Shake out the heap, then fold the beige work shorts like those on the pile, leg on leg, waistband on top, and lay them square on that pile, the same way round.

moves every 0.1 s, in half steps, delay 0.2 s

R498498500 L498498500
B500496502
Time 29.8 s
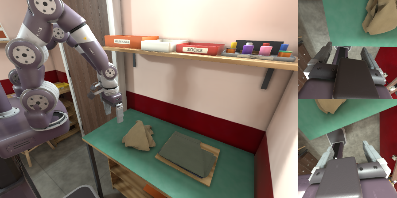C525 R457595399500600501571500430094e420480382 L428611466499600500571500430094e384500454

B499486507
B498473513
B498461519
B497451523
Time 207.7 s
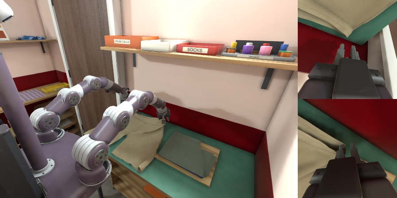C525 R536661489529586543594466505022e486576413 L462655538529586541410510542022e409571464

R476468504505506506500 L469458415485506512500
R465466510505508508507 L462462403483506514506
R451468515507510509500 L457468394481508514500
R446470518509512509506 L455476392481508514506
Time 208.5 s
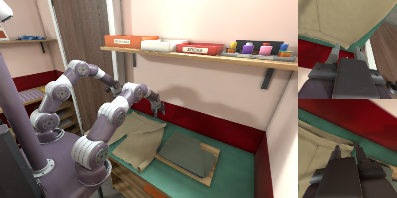C525 R522648494526585546596475492047e478566413 L448640503518596523413505549047e401544446

R451498515505508510500 L457500414489504509500
R451500515505506510500 L457500418489504509500
R453498515505506510500 L458502420489504509500
R457498512505506510500 L460500424489504509500
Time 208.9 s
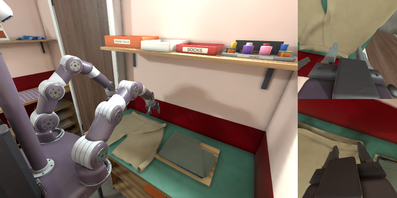C525 R511647498523585548597483483060e473564414 L439640484512598514414503552060e397537437

R461498512505506508500 L460500428491502507500
R463498512505506508500 L463500433493502507500
R465496512505506508500 L466500439493502507500
R467498509503504506500 L470500445492502505500
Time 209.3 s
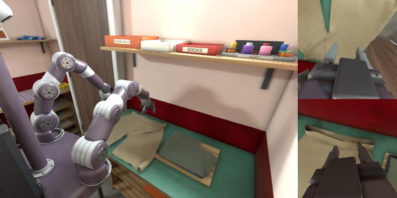C525 R502647501520584550597490478060e469563415 L430640468507599508416502554060e392532430

R471498509503502506500 L473500449494502505500
R473498507503502506500 L473500454494502505500
R477498506502504504500 L476500458496502504500
R477498506502504504500 L478498462496502502500
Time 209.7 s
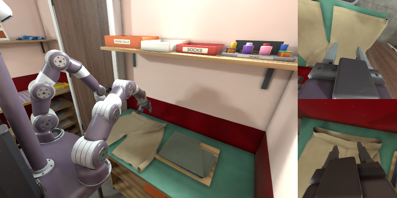C525 R495647503517584551597496474060e466563416 L424640457503600504416501555060e389529424

R479498506502502504500 L480498464496502502500
R482498504 L481500470496500502500
R488498501500500502500 L488500481498500502500
hold
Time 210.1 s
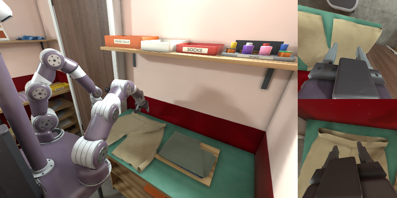C525 R490647505516584552596499472060e464563417 L419640449501600501417500556060e386527420

hold
hold
L500498498
hold
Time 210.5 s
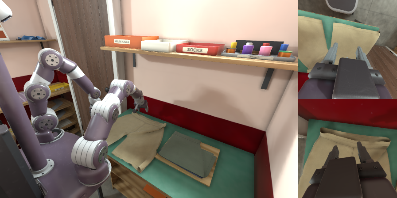C525 R489647506515584552596500472060e464563417 L418641447500600500417500556060e385527419

L502498498
hold
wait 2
B500504500
B500515500
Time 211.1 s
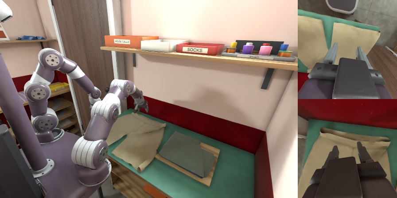C525 R489647506515584552596500472060e464563417 L418640447500600500417500556060e385527419

B501530500
B501544500
L490500505 B501553500
R494498503 B501557499
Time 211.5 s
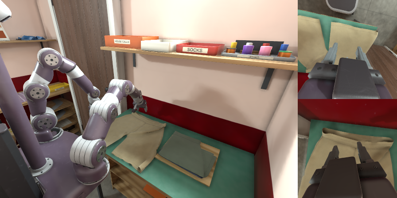C525 R485647508515584552596501472060e458563421 L414640449499600501417499556060e380527423

B501555499
B501547500
B501535500
B500520500
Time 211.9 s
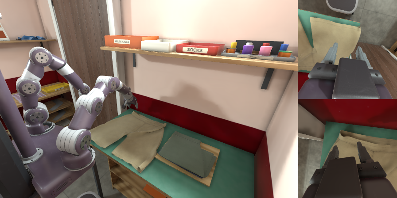C525 R465647523516584552596500472060e440563434 L394640464500600500417500556060e361527436

hold
hold
hold
hold
